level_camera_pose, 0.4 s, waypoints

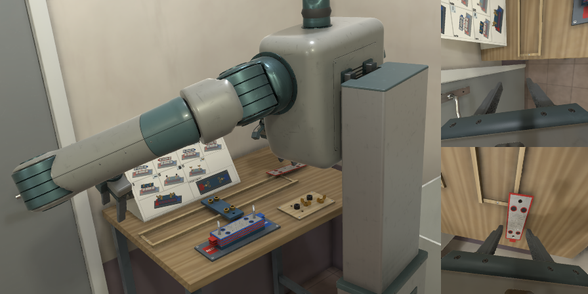R 187 818 1841, 35 92 17, -59 8 80, 64. L -385 704 1339, -20 88 42, 63 45 -64, 68. Base. Camera 864, -4 37 93, 100 9 0
R547705710535592517441508580064 L404676585480588542563545436068 B500500500

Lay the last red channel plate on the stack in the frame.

R547710710535592517441508580064
